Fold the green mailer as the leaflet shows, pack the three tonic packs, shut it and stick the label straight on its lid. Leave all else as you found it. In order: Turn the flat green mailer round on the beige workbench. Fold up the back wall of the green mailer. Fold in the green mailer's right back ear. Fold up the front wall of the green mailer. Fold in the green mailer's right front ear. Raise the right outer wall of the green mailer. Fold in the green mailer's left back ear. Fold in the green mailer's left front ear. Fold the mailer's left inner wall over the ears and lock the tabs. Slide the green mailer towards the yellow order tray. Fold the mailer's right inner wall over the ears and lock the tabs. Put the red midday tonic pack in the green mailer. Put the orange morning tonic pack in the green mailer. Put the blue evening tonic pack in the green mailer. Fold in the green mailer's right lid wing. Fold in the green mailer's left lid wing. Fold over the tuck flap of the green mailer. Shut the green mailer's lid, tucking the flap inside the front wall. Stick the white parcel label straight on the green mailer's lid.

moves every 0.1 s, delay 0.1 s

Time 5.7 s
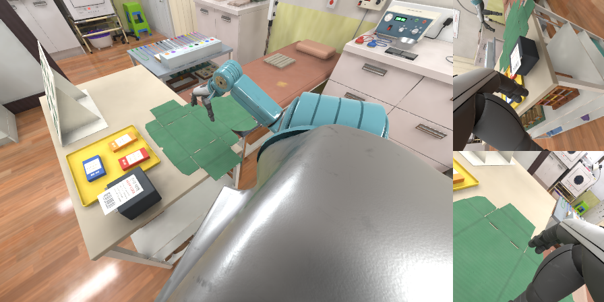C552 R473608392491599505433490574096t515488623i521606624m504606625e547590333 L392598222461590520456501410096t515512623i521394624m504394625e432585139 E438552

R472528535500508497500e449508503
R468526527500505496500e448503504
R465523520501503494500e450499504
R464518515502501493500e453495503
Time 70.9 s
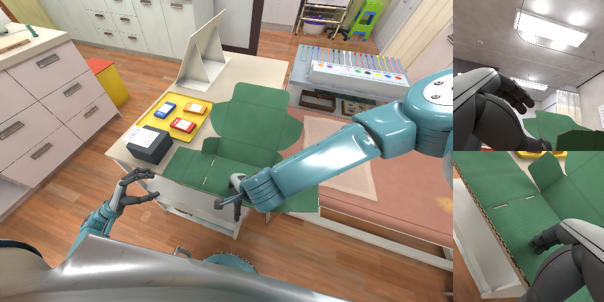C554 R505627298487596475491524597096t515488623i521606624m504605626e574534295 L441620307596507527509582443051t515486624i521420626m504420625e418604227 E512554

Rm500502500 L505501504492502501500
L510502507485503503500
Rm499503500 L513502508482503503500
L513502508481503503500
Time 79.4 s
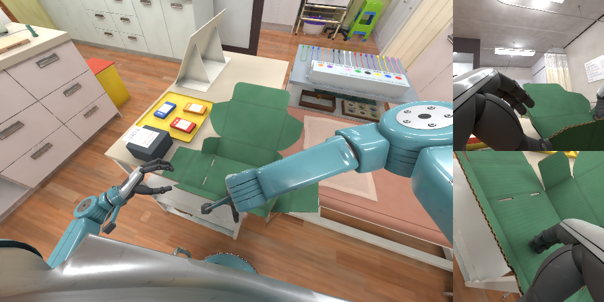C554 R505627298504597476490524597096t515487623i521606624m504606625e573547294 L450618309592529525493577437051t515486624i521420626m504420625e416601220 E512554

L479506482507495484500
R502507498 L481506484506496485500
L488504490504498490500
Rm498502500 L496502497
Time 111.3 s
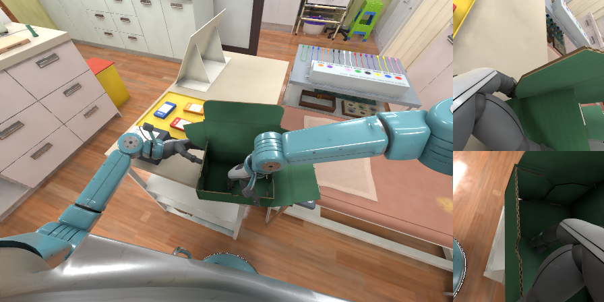C554 R513625302521592466433539564096t516491623i521606624m504607625e585541291 L481612331591511461472446420083t513494624i521400625m505392625e408601260 E512554

L509502500501491503500t503470497i499527501m500514502
L509503500502491503500t504458492i499533498m500518502
L509505498504492503500t503464491
L510505496506493503500t502468487i499534493m500521498
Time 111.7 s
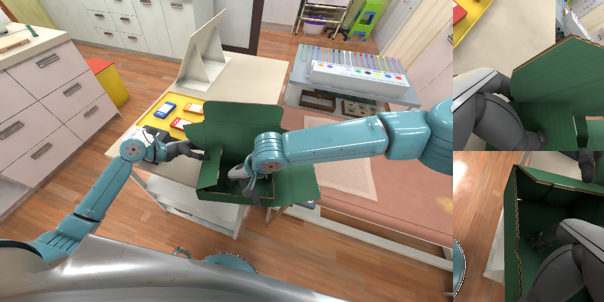C554 R513625302521592466433539564096t516491623i521606624m505605626e585541291 L484613332595516474486449415036t518464621i521418626m505407627e409602255 E512554

Rm498509499 L510505496507494503500t500481492m500518497
L509506496507495502500t498493498i500523495
Rm496512498 L508507497508497501500t497503503i500514497
L508508497509498500500t496511506i500507499m499500500
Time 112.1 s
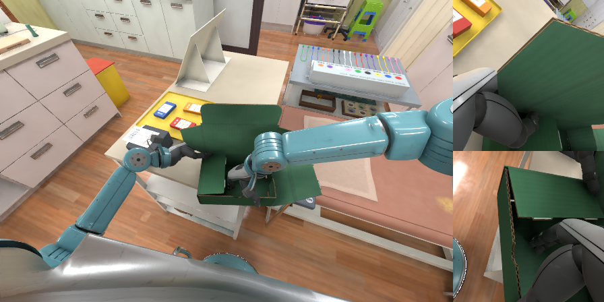C554 R513625302521592466433539563096t516491623i521606624m505606625e585541291 L486614332597521485495459409007t520451617i521434624m505424624e411604249 E512554

L508508497509499500500t496513506i500503500m499498501
Rm497509499 L507509497509500500500t496513505i500500501m500497502
L505509498509501500500t496510503m500497501
L504509500509501499500t496508502i500500501
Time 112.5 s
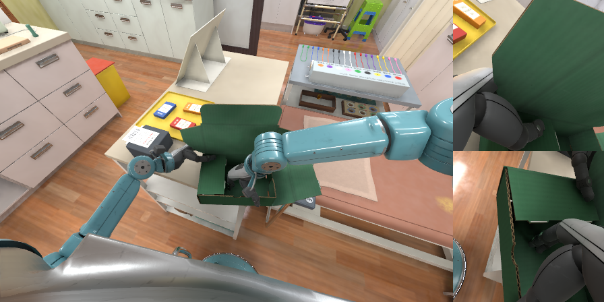C554 R513625302520592466433538564096t516491623i521606624m503608625e585541291 L488616332597522489496473404021t519463622i521432625m504421625e413605246 E512554

Rm498507499 L503508502507502499500t496507502m500498500
L502507502505502500500t496503501i500502500m500501500
Rm499506500 L501505502t496510501i500495500m500501500
Rm499505500 Lt497517501i500488500m500501500
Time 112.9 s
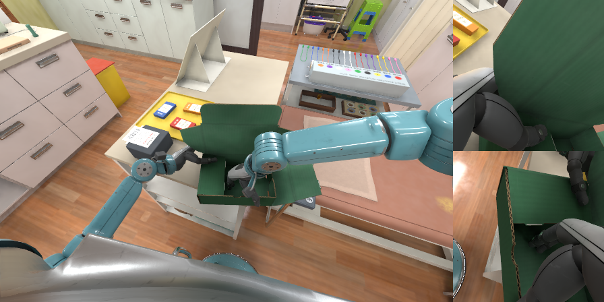C554 R513625302520592466433538564096t516491623i521606624m503609625e585541291 L488617333597522489494481402027t519468624i521433625m504421625e414605246 E512554

Rm500504500 Lm500499500
Rm500504500 L501504500500500500500t496510500i500497500m500504500
Lt495511500i500496500m500499500
Rm500503500 Lt494510500
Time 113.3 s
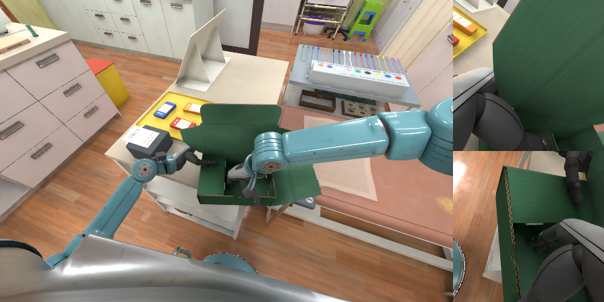C554 R513625302520592466433538564096t516491623i521606624m503609625e585541291 L489617333597522490494481402044t518482624i521423626m504423625e414605246 E512554

Rm500503501
R500500501500500500500m500502501 L500501501500500500500t494506499
Lt494504499
Rm500501500 L500501500
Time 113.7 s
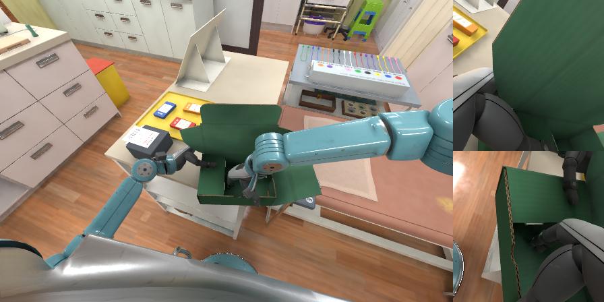C554 R513625302520593468433537564096t516491623i521606624m504610626e585541291 L488617333597521490494481402055t516490624i521420626m504420625e414605246 E512554

Rm500497500 Lt495501499
Lt496500500
Rm501496500 Lt496499500
Rm501497500 Lt497498500
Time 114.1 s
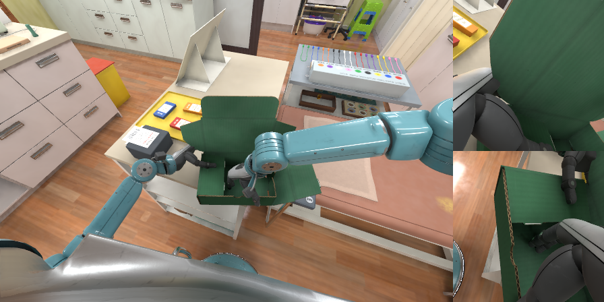C554 R513625302520592467433538564096t516491623i521606624m504608625e585541291 L488617332597521490494481402056t514490624i521420626m504420625e414605246 E512554

Lt497498500
Lt497497500
R500502499499500499500 L500503500
R502505498497500498500 L500505500500500501500t497497500
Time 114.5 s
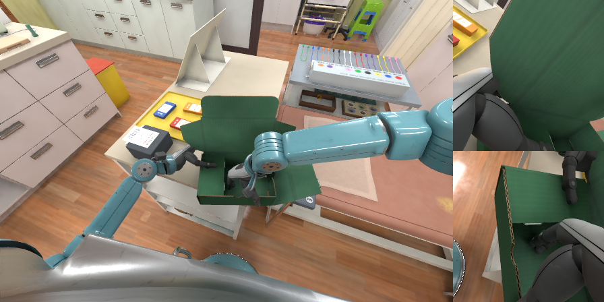C554 R513625302521592466434539564096t515491623i521606624m504606625e585541291 L488617332597522490494481402054t514489624i521420626m504420625e414605246 E512554

R502506497497500498500m500501500 L501505500t498496500
R500500500500500500500 L500500500500500500500
Rt500501500m500500501
L500500501t497497500
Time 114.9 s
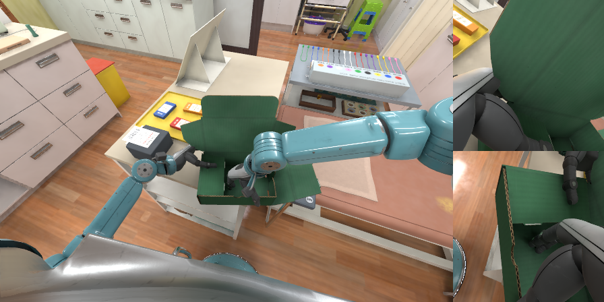C554 R513625302521592466434539564096t515492623i521606624m504607625e585541291 L488617332597522490494481402052t515487624i521420626m504420625e414605246 E512554

hold
Lt498497500
Lt498497499
R500501500500500500500
hold
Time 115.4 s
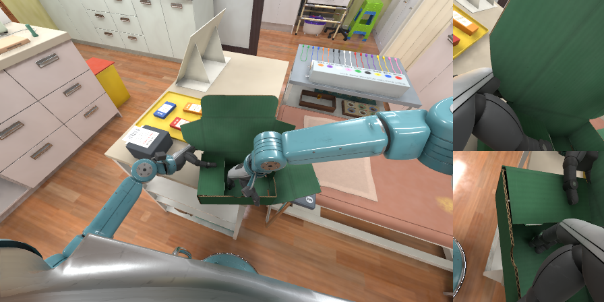C554 R513625302521592466434539564096t515492623i521606624m504606625e585541291 L488617332597522490494481402051t515486624i521420626m504420625e414605246 E512554

hold
hold
R502504499498500499500 L500502500
R503507498497500498500t501501500 L501503500501500501500
R503507497m499500500 L501503501t498499500
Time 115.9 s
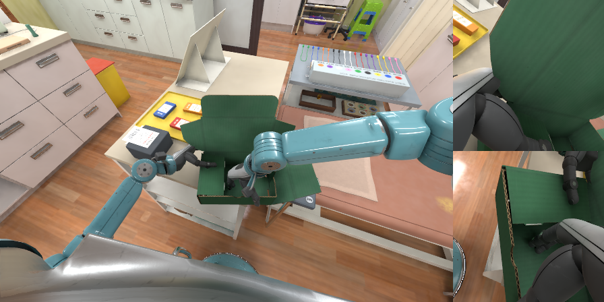C554 R513625302521592466434539564096t516492623i521606624m504606625e584542291 L488617332597522490494481402051t515486624i521420626m504420625e414605246 E512554

R503507497
hold
hold
Rt499500501
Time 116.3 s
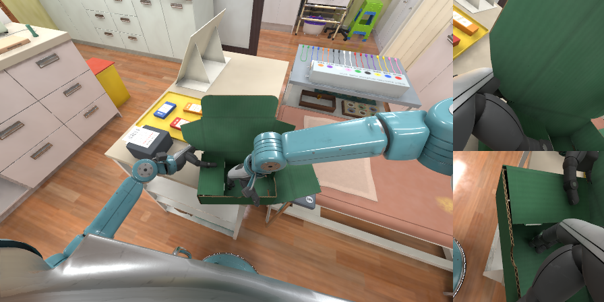C554 R513625302521592466434539564096t516490623i521606624m504607624e585542291 L489618333597523490494481402052t516487625i521420626m504420625e414605246 E512554

Lt497498501
hold
Rm500499502
L500500501500500500500t497498500
Rt499503500
R503507498 Lt497498499
hold
Rt498502501 L500500501500500500500
hold
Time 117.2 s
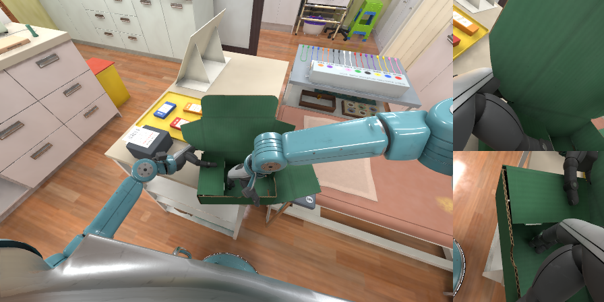C554 R513625302521592467434538564096t516491623i521606624m504606625e585542291 L488617333597523490494481402052t515486624i521420626m504420625e414605246 E512554

hold
hold
R503490497t499507503i500497501m500496501 Lt497501500i500498500m500498500
R503474497497499498500t499506501i500491501m500490500
R500464501501495499500t500503501i500489501m500489500 Lt497501500m500498500
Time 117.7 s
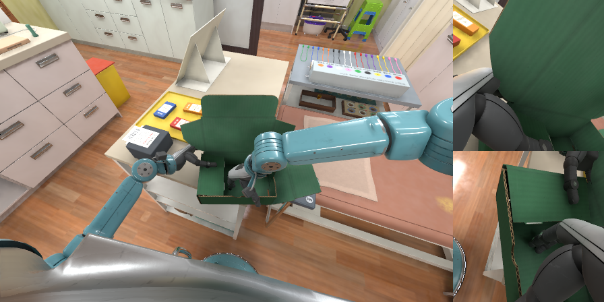C554 R513622301522591465434540564096t515494624i521604625m504604626e586538291 L488617333597523490494481402053t515487624i521419626m504419625e414605246 E512554

R500465502503492499500t500499499i500487500m500490499 Lt498501499
R500469505505490500500t500498500i500489500m500488500e502476499
R499473508507488500500t500498500i500488500m500488500
R491479509507488500500i500488500m500488500 Lt498501500
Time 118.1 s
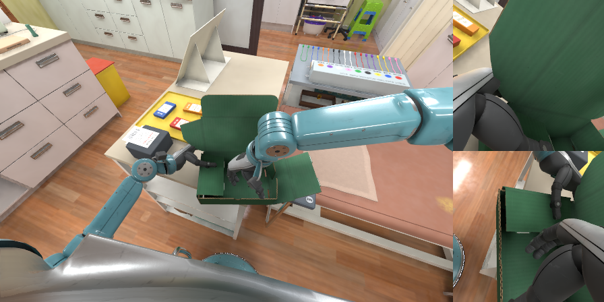C554 R514608303526593474427537557080t515494624i521588625m504590625e587529290 L488617333597523490494481402055t515488624i521418626m504418625e414605246 E512554

R481486509507488501500i500488500m500488500 L500501499
R470495509507488501500t500510502i500497500m500498500 Lt498501500
R463501509507488500500t501529501i499488498m500495499
R460504509507488500500t500503500i500498500m500497500
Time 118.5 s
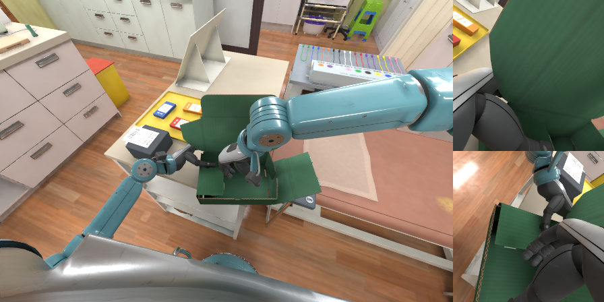C554 R504603307529595489417530547066t515498626i521577625m504579625e578528293 L488617333597523490494481402055t515488624i521418626m504418625e414605246 E512554

R459505509507488501500t500500498
R460504509507489501500t500497498 Lt498502500
R461505509508489501500t500505499e468516504
R467508508507489501500t500509500e475524502
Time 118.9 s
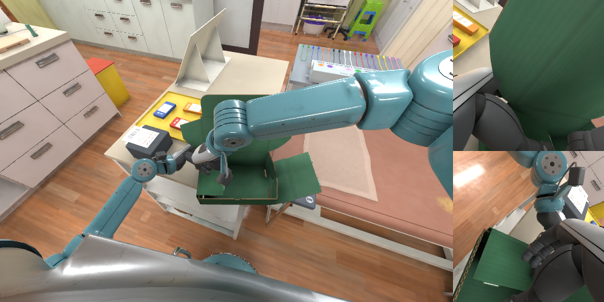C554 R487605312529596503410526535054t515506625i521575625m504576625e563532296 L488617333597523490494481402056t515489624i521418626m504418625e414605246 E512554

R475512506507489501500t500511500e483527500
R486518502507489501500t501516498i500490498m500494498e493528498
R494522499506490501500t500501500i500501500m500499500e501529497 Lt497501501
R501520499504494501500t500501500i500501500e505523497
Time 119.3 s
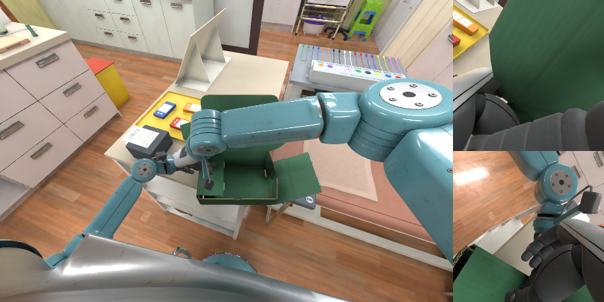C554 R478611314526595517405522522037t516520624i521570625m504573625e559544295 L488617333597523490494481402056t515489624i521418626m504418625e414605246 E512554

R505515500i500505501m500503501e507518497
R506512500i500502500e507515497
R505511499t500501500e506514497
R504508499t500501500e504509497 Lt499499499
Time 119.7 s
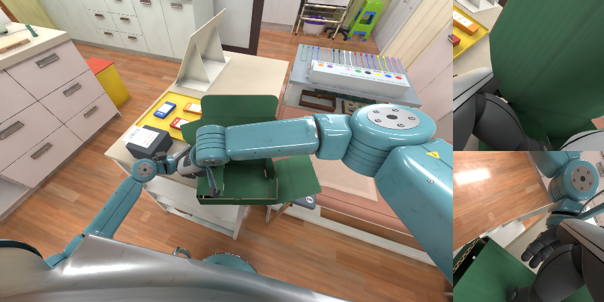C554 R479617314525595520404521519042t515518624i521575625m504575625e561551294 L488617332597523490494481402057t514490625i521418626m504418625e414605246 E512554

hold
Rt501501500 Lt500499499
hold
Rt502501500 Lt501500500
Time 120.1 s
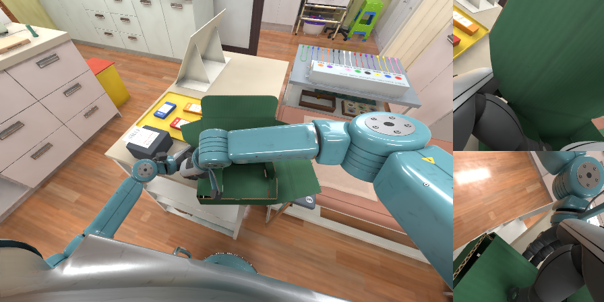C554 R480618314525595520404521519042t514518624i521575625m504575625e561552294 L488618333597523490494481402056t514489624i521418626m504418625e414605246 E512554

hold
hold
Rt502501500 L500499499501500500500
hold
hold
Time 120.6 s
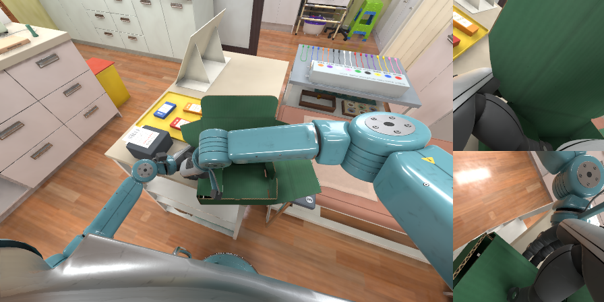C554 R480618314525595520404521519042t514518624i521575625m504575625e561552294 L488618332597523490494482402056t514489624i521418626m504418625e414605246 E512554

Rt502501500 Lt501500500
hold
R500503500500499502500t501500500i500496500m500495500 L499498501t501502500i500498500m500498500
R501507500501499505500 L496495501t500502500
R502511500501499507500i500496500m500495500 L492493502501499500500i500498500m500498500
R502512501501498508500t501500500i500496500m500495500 L490494504501498500500
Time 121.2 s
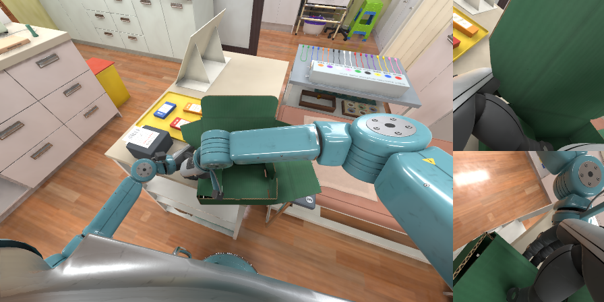C554 R480620314521595521403517519039t514517624i521572625m504571625e564554293 L487616333597523490494482402059t515490624i521416626m504416625e413604246 E512554

R502512501501498508500i500496500m500495500 L489495506501498501500
R502512500500498508500i500496500m500495500 L488496506501498501500
R502512500501498508500t501501500i500496500m500501500 L490497505501498501500
R502512500501498508500i500496500
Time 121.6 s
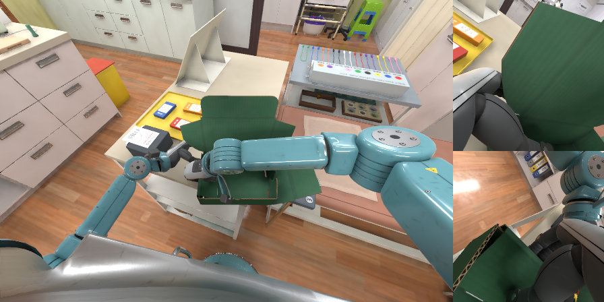C554 R480624315510597523401506516036t514516624i521567625m504567626e570559291 L483614335597524493497483401060t515490624i521416626m504416625e411604246 E512554

R502509500501499506500i500496500 L499500501
R500505500i500498500
R499502500t502517498i499491497m500494498
R498501500t503533492i499482493m500488496
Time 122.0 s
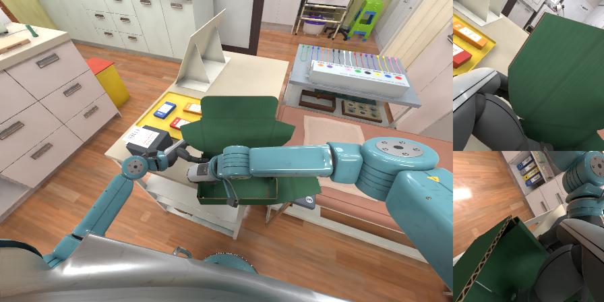C554 R480627315503597525401499514036t514516624i521564625m504569626e572562289 L482614335597524494498483401060t515490624i521416626m504416625e410603246 E512554

R498500500t504543485i499475489m500485494
Rt503532487
R499498500t502526490i498479491m500489496
Rt500516494i495485494m500491498
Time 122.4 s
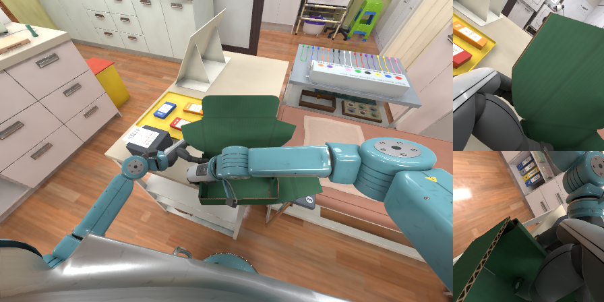C554 R480627315503597524401499514005t516536621i525553622m504558622e571562289 L482614335597524494498483401060t515490624i521416626m504416625e411604246 E512554

R498499501t501514496i496487496
Rt503517494i499484494m501491498
R498499500t504520493i500483494m501491498
Rt503522492m501491498
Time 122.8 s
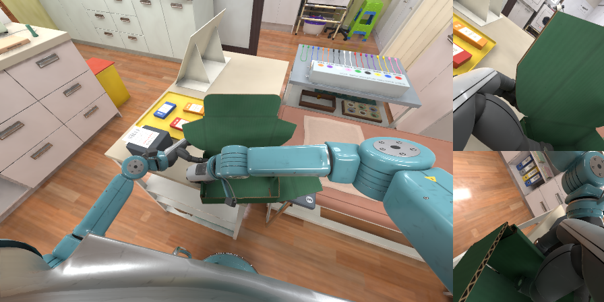C554 R479627315503597524401499514004t515534622i524551623m504555623e571562290 L482614335597524494498483401060t515490624i521416626m504416625e411604246 E512554

Rt503524491i496484493m500491497
hold
hold
hold
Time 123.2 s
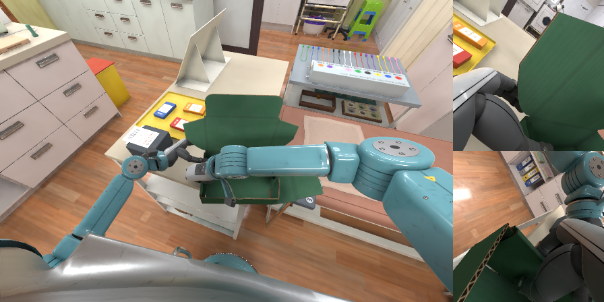C554 R479627315503597524401499514004t513533623i519551624m504554624e571562290 L482614335597524494498483401060t515491624i521416626m504416625e411604246 E512554

hold
hold
hold
R500500499
hold
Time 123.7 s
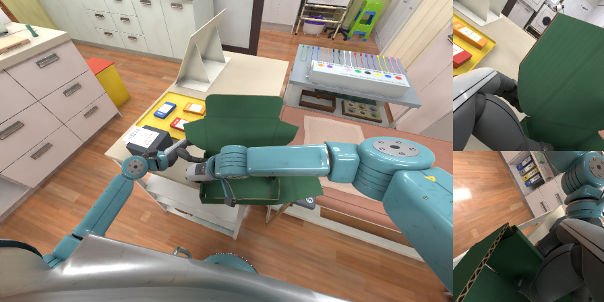C554 R479627315503597524401499514004t513533623i519551624m503554624e571562290 L482614335597524494498483401060t515491624i521416626m504416625e411604246 E512554

hold
hold
R501501500500499503500t504521493i500486494m501493497 L499503500
R502502500500498506500t504517494i501488495m501494497 L499506500500499500500
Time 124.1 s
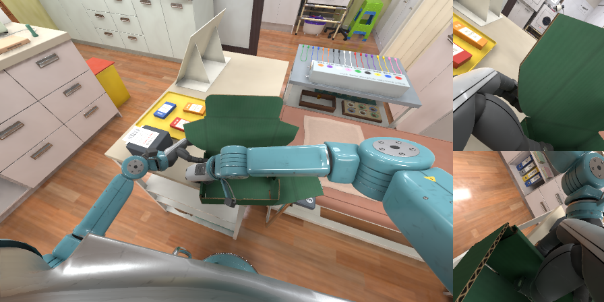C554 R479627314501597524401498514004t513533623i518551624m504554624e571562289 L482614335597524494498483401060t515491624i521416626m504416625e411604246 E512554

R502503500501498507500t504515496i502489496m501495498 L500507500
R501503501502499507500t504516495i503488495m501494497 L500507500
R501503500501499507500t502512497i500492497m500495498 L500507500
R501505500501498507500t502514496i499492496 L500507500t497500500
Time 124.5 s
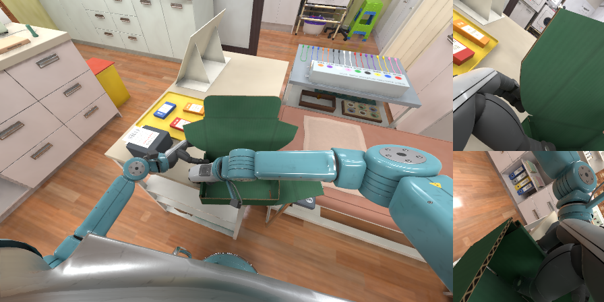C554 R479627315489596526402486511005t514532624i522551625m504553624e576565287 L482617336597524495499483401061t520491624i521416626m504416625e411604245 E512554

R501506500501498507500t503515495i498491496m500495497 L500508500t495500500
R501507500501499506500t503517495 L500508500t492499500
R501506501500499504500 L500507500t490498500
Rt503516495 Lt487498500
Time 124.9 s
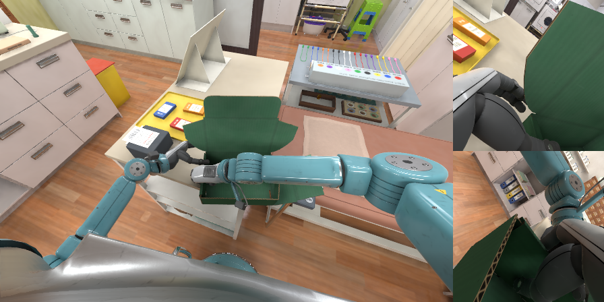C554 R479628315482595527403479509005t513533623i520551625m504554624e579568285 L481618336597523495499483402062t523493625i521416626m504416625e411604246 E512554

R500506501 Lt486497499
Lt484497499
Rt504515496 Lt483496499
R499506501e499513494 Lt482496499
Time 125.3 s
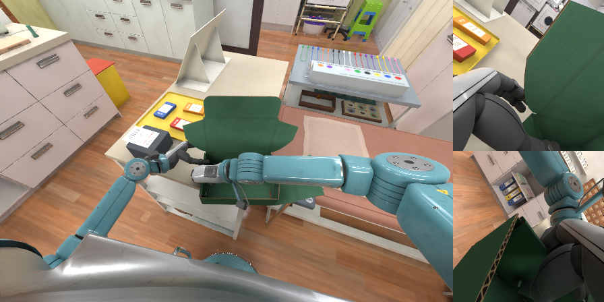C554 R479628315481595527403478509005t513533623i520551625m504554624e579567285 L481618336597523495499482402062t522493624i521416626m504416625e411604246 E512554

Re500526486 Lt481495498
Re499533480 Lt480495498
Re496534477 Lt479495498
Re493534475 Lt479494498
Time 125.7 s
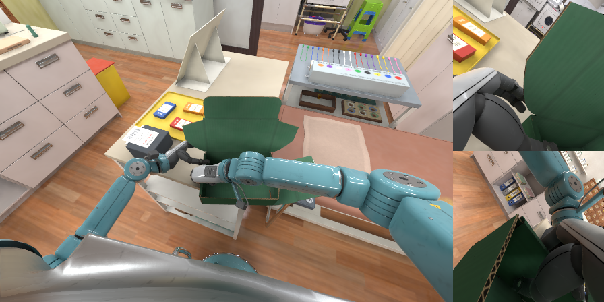C554 R479628315481595527403478509005t513532624i520551624m504554624e579578279 L482617336597523495499482402061t519492624i521416626m504416625e411604246 E512554

Re489534474 Lt479494498
Re486533473 Lt478494498
Re483531472 Lt478494497
Re481526473 Lt478493497
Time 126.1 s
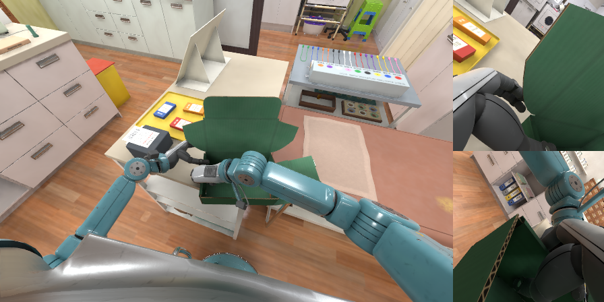C554 R479628315481595527403478509005t514532624i520551624m504554624e574591268 L482617336597523495499482402061t518492625i521416626m504416625e411604246 E512554

Lt478493497
Lt477493497
hold
Lt477493496
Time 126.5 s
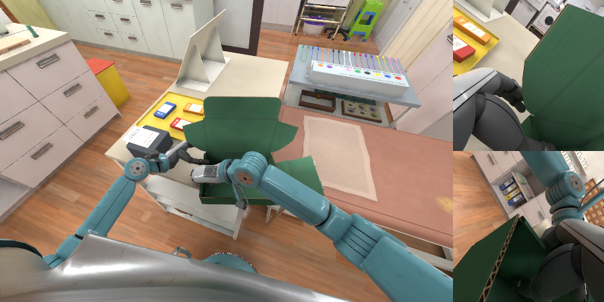C554 R479628315481594527403478509005t514532624i520551624m504554624e571595264 L482617336597523495499482402061t517492625i521416626m504416625e411604246 E512554

Lt477492496
R501505505499501499500 L501508504502502503500
R504504515499502499500 L504507513502503508500
R506503524500503500500 L507506522502504513500t478491496
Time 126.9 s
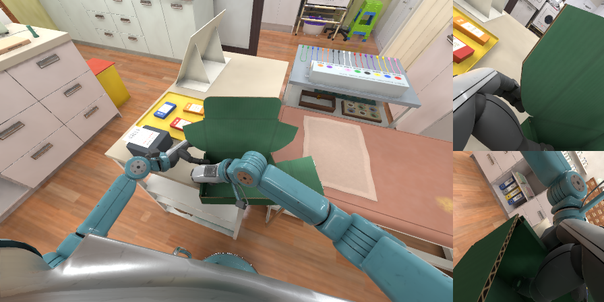C554 R480628318482595527403479510005t515533624i520551625m504554624e571594265 L483617339595529493498482402062t514493624i521416626m504416625e411604250 E512554

R508502529500504500500 L509505526502505515500
R509502529500505500500 L508506526503505512500t480490496
R508502527500505499500t502514496m500493497 L507507524503504507500t482490497
R508502526500504499500 L507508523502504503500t484491497
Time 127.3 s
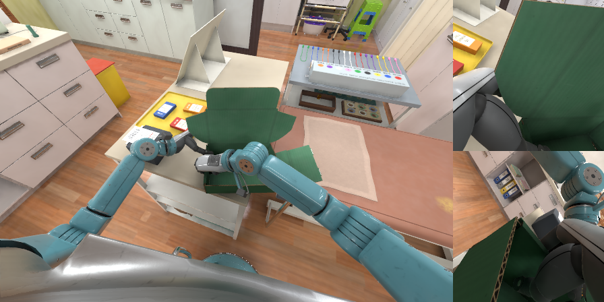C554 R482628327483595528404479515005t513533624i520551625m504556625e569592269 L486617348590541488495482402059t510490623i521416626m504416625e413602264 E512554

R509502527500504500500i500491496m501491496 L508508523502504501500
R509502527500505500500 L508508523502504501500t487494498
R509502526500505500500 L509508523501504501500t488495498
R508502526500504500500t505515495i500494497 L509508522501504500500t489496499
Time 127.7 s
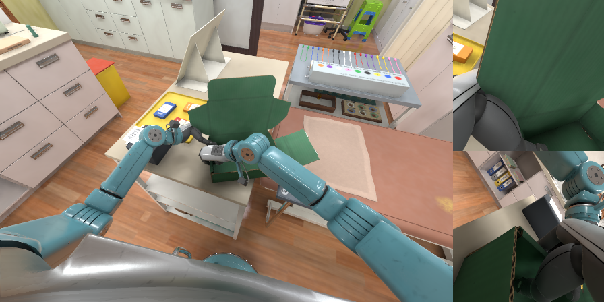C554 R485628337485595528405478521006t512532624i521550624m505556625e568589272 L490617358589542483490482402057t509488624i521416626m504416625e418600275 E512554

R508502526500504499500 L508507522502504500500t490497499
R508502526500505499500 L508507522502505500500t492498499
R509502526500505500500 L509508523501504500500t493498499
R508502522500504500500 L507508519501503500500t494498499
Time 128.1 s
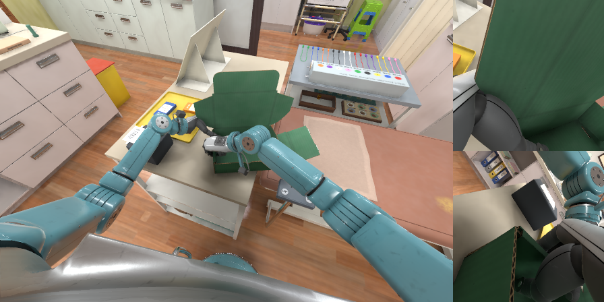C554 R487628346486595529406479526006t513533624i521550624m505556625e565586276 L494617367588541478484482403058t510489624i521416626m504416625e424596285 E512554

Rt506515495i499494498m499490495 Lt494499499
L501506502t494499499
R502502503 Lt495499499
hold
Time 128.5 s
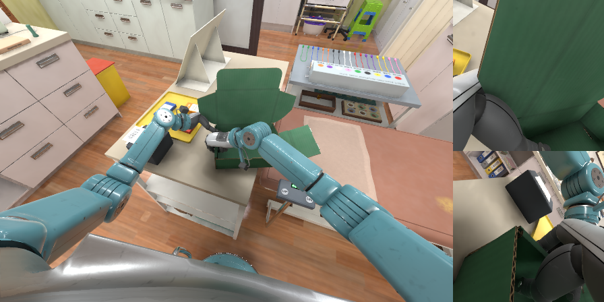C554 R488628349487595530406479527006t512532624i521550624m503556625e564585276 L495617369588542477483483403058t512489624i521416626m504416625e426595288 E512554

L498504500t495500500
L496500500t495500500
L494496500t496501500
L493493501
L494494501t498502500
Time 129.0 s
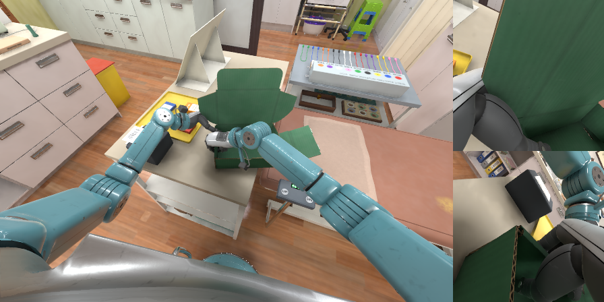C554 R488628349487595530406479527006t512532624i521550624m503556625e564585276 L493616369588542478483483403058t512489624i521416626m504416625e424595287 E512554

L497497501
Rt507515495 Lt500502500
Lt501501500
L499500500t502501500
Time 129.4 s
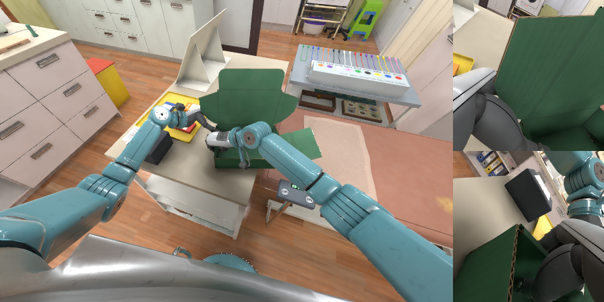C554 R488628349487595530406479527006t513532623i521550624m503555624e564585276 L492615369588542478483483403060t511491625i521416626m504416625e424594287 E512554

Lt502501500 B500502498
Lt502501500 B501511492
Lt502500500 B502523482
B503536472
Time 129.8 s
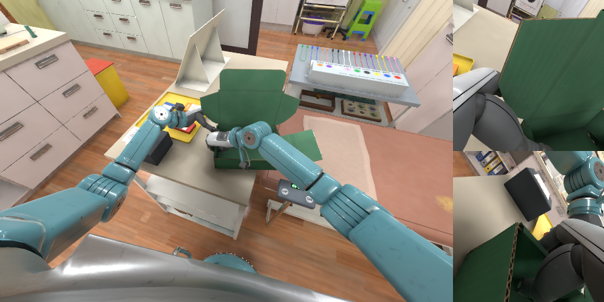C554 R488628349487595530406479527006t513532623i521550624m503555624e562585276 L492614370588542478483483403061t513492625i521416626m504416625e422594289 E512554

B504547463
B505555457
Lt501500500 B506560453
B507562452
